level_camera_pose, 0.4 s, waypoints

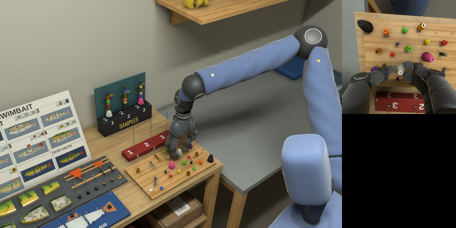R 89 1017 1140, 0 100 0, -78 0 -63, 24, tips 0 -24 176, 15 22 178, -15 22 178. Base. Camera 1937, 3 59 81, 100 -5 0
R522754535500600500422500437024t500500500i500500500m500500500 B500500500

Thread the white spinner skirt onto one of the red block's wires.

R522754535500600500422500437012t500507500i500493500m500493500
